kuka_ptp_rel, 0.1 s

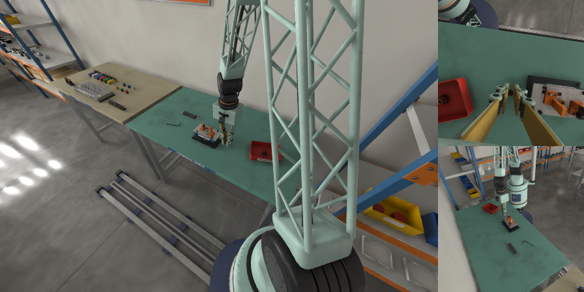R joints 7 31 128 0 20 46, 608 -71 55, 0 0 -100, 79 61 0, 14. Torso joints 78. Base. Head -21 48. Camera 53 182 686, 63 -24 -74, -35 -94 0

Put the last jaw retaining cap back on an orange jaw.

PTP_REL {A1 -0.94, A2 -0.91, A3 -1.34, A4 0.08, A5 2.30, A6 0.86}
GRIP(9.6)
